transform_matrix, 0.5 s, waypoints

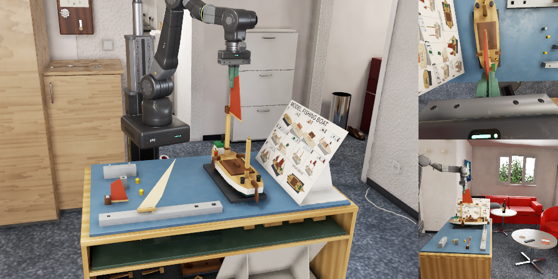R 584 87 391, 3 -1 -100, -19 -98 0, 2. Base. Camera 1787 -701 713, -81 47 -35, 49 87 3
matrix: 0.981 -0.190 0.025 0.584 -0.190 -0.982 -0.005 0.087 0.026 0.000 -1.000 0.391; gripper: 0.002
base: 0.000 0.000 0.000

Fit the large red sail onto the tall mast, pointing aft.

matrix: 0.981 -0.190 0.024 0.584 -0.190 -0.982 -0.006 0.086 0.025 0.001 -1.000 0.310; gripper: 0.000
